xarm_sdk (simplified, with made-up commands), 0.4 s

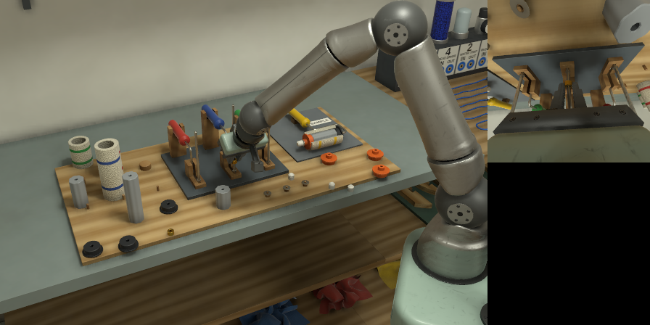R 594 -107 83, 42 -42 -80, 71 71 0, 15. Base. Camera 144 995 825, 30 -79 -54, -94 -35 -1
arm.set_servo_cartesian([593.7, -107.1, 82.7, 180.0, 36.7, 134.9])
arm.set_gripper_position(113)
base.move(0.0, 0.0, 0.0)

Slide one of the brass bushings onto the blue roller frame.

arm.set_servo_cartesian([592.9, -106.8, 59.6, 179.9, 36.7, 134.9])
arm.set_gripper_position(70)
